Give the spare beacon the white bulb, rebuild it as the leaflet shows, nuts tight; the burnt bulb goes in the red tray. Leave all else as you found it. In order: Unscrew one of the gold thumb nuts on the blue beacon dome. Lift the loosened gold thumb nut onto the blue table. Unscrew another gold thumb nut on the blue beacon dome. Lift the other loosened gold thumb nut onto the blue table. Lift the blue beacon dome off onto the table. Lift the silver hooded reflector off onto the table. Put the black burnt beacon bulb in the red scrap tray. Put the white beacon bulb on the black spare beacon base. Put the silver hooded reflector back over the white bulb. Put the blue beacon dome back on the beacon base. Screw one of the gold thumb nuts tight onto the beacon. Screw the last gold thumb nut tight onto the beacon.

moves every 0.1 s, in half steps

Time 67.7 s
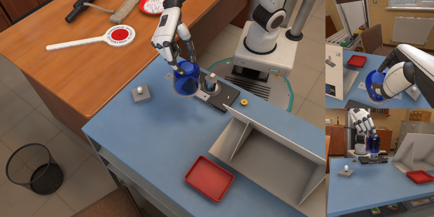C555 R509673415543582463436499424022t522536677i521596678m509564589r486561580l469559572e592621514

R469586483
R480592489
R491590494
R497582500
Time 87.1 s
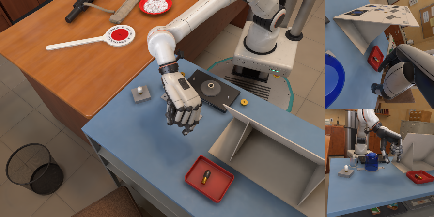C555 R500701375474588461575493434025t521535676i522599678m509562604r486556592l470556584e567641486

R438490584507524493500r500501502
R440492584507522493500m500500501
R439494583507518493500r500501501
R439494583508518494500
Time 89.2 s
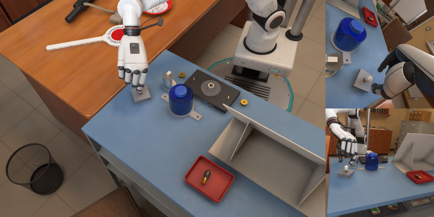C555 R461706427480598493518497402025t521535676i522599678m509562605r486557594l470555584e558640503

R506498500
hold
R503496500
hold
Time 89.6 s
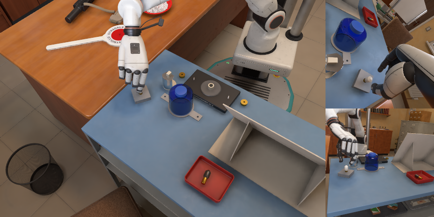C555 R461706427480598493518497402025t521535676i522599678m509562605r486557594l470555584e558640503

hold
R507520504t500504500i499495500
R513542507500502500500
R511546505i500494500
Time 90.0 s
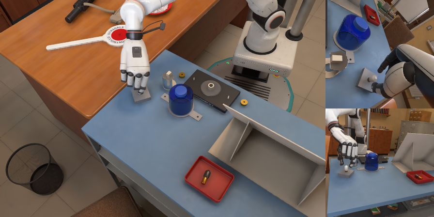C555 R462711427480598493518497402020t521537676i521596678m509562605r486557594l470555584e559639503

R507532501t500503501i500494500
R504516501t500503501i500494500
R503504503t500504500i500494500
Rt500506500i501493500
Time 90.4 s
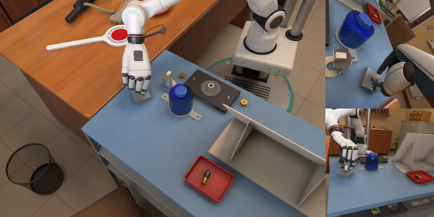C555 R463716428480598493518497402013t521542677i522589679m509562605r486557594l470555584e559639503

Rt500506500i501493500
Rt500505500i501493500
Rt500506500i500496500
Rt500504498i500495498r500500499
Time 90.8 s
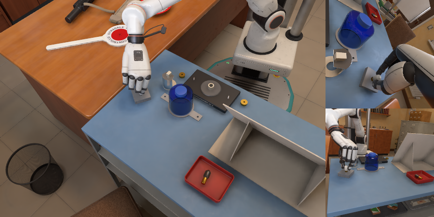C555 R463716428480598493518497402006t521546678i522584679m509562605r486557594l470555584e559639503

Rt500508497i501492497m500500497r500501497l500501497
Rt501510497i502488496m500499495r500500496l501500496
Rt501511497i502490497r500500496l501501496
Rm500500495r500500496l501501496
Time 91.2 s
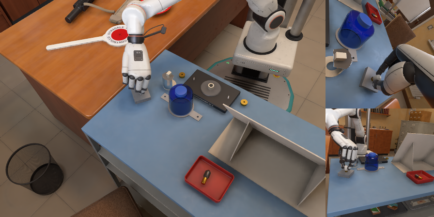C555 R463716428480598493518497402005t521546677i523582678m509561601r486557590l470556581e559639503

Rm500500495r500500496l501501496
Ri501490497r499500496l500501497
R501496501m500500496r499501496l500501497
Rm500500496r500501496l500501497
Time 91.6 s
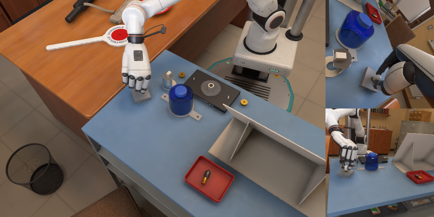C555 R463715428480598493518497402005t521546677i522583678m509562596r486557585l470557577e559639503

hold
Rm500500496r500501497l500501497
hold
R501492501m500501497r499502498
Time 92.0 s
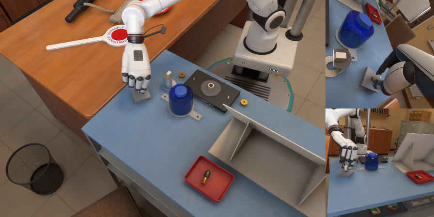C555 R463715428480598493518497402005t521546677i522583678m509562591r486558581l469559573e559639503

R501484501
R501474501m500502498r499502499l500501499
R501468501
R507452501
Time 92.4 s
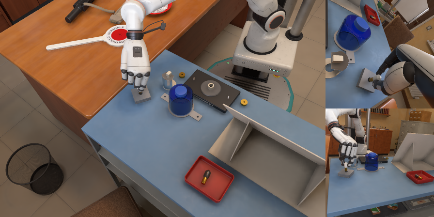C555 R463710428480598493518497402006t521546677i522583678m509564589r485560580l469560572e560639503

R518428501500502500500
R540416502500504500500
R564424503500504500500
R583438503500506500500
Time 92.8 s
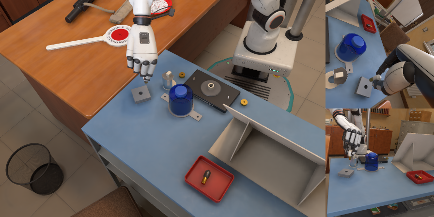C555 R473694428479598493515496401006t521546677i522583678m509565589r485560580l469560572e568632506

R593456504500506500500
R599472504501506499500
R602482504501506499500
R605490504501506499500
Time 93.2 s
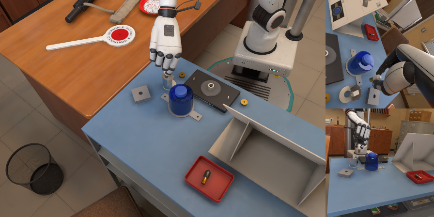C555 R492689428479597494510496401006t521546677i522583678m509565589r485560580l469560572e588622512

R603494506501506499500
R602498504500506497500
R603502506500506497500
R603506506501504499500
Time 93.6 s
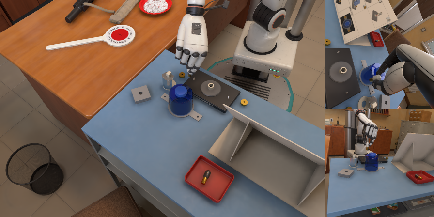C555 R515689429479598495505496400006t521546677i522583678m509565589r485560580l469560572e607618521

R599510504501504499500
R592522503501504499500
R578538503501504499500
R552540503
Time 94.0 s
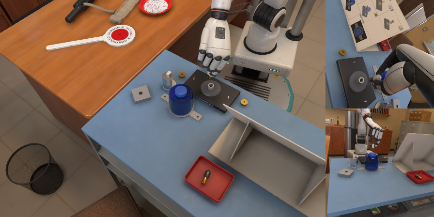C555 R536695430478597497501497400006t521546677i522583678m509565589r485560580l469560572e621618531

R523530503
R504518501
hold
R499500501499500499500
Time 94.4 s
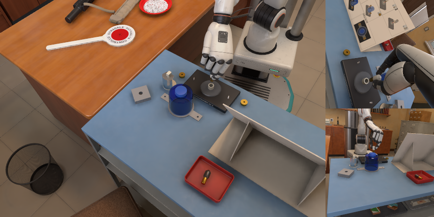C555 R538699430479598496501497400006t521546677i522583678m509565589r485560580l469560572e622618532

hold
hold
R500516500
R500530497
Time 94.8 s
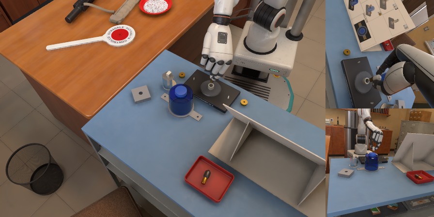C555 R538701430479598496501496400006t521546677i522583678m509565589r485560580l469560572e621618532

R500530497
R500520500
R500512503
R501506501
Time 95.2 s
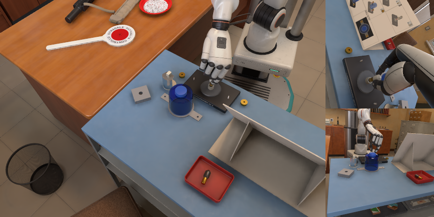C555 R538705430479598496501496400006t521546677i522583678m509565589r485560580l469560572e620618531

R500506500
R500506500t502510498r500501499
hold
hold
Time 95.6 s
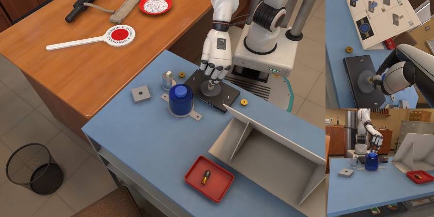C555 R538706429479598496501496400006t522546677i522583678m509565589r486561579l469560572e620618531

hold
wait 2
R499502501
hold
hold
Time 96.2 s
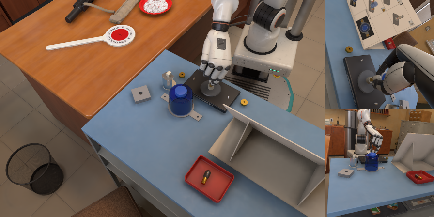C555 R537707430479598496501496400006t522546677i522583678m509565589r486561579l469560572e620618531

hold
R500508500
R500516500
R500516500
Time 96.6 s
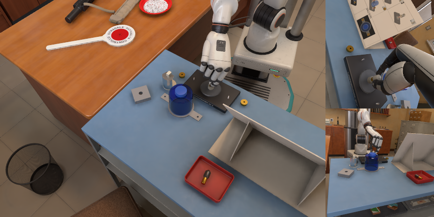C555 R537709430479598496501496400006t522546677i522583678m509565589r486561579l469560572e619618530

R500508500
R501504501
hold
hold
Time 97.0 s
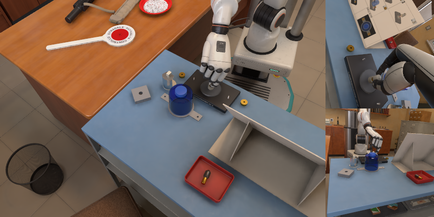C555 R537710430479598496501496400006t522546677i522583678m509565589r486561579l469560572e619618530

hold
R500500500t501505499i501495499
Rt501500500i500499500
R499498501t500499500i500501500
Rt500498500i500502500
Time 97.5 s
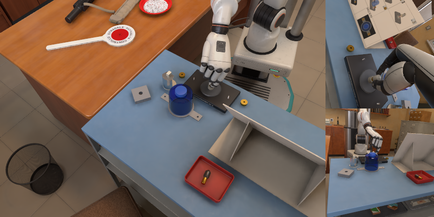C555 R537710430479598496501496400009t522544677i522584679m509564589r486561579l469560572e619618530

R500498500t500498500
Rt500497500i499503500
Rt500493499i499509499m500497504r500498505l501498505
Rt500489499i499514499m500499505l500498504
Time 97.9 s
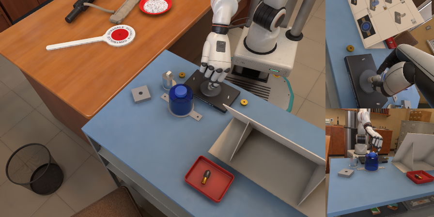C555 R537710429479598496501496400013t521541677i522588678m509564590r486560580l469559573e619618530

Rt500493500m499498511r500498510l501497508
R499488501t500501500i500501500m499499507r500498507l500499505
R499468501t500499500i500502500m500500504r500500505l500500505
R492452503501504499500t500493500i500507500m500500503r500500503l501500502
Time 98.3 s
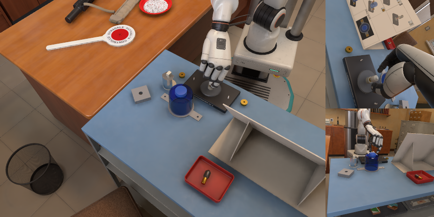C555 R537705430479598496501496400023t521535676i522598678m509562599r486558590l469557581e620618531

R473444505501514493500t500491500m500500503r500500503l501500502
R458448506503520489500m500500503l501500502
R446464509503524489500m500500503r500499502l500500502
R441482509505526489500i500501500m500500504l500499502
